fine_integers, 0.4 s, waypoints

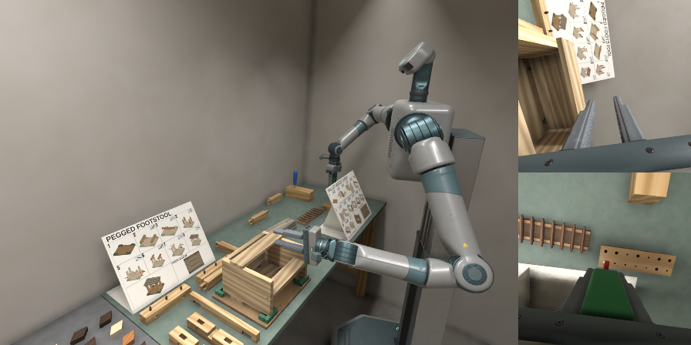R 363 -513 154, 1 0 -100, -35 -94 0, 42. L 515 356 261, 94 -32 -11, 10 -4 99, 34. Base. Camera 307 1312 823, 27 -91 -31, -96 -29 1
36305,-51284,15397,30905,-5511,108,4181,51478,35646,26083,14411,10244,9283,3355,0,0,0

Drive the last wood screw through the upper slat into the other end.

36398,-51247,14303,30906,-5510,103,3154,51436,35659,26080,14398,10244,9278,3355,6,1,1
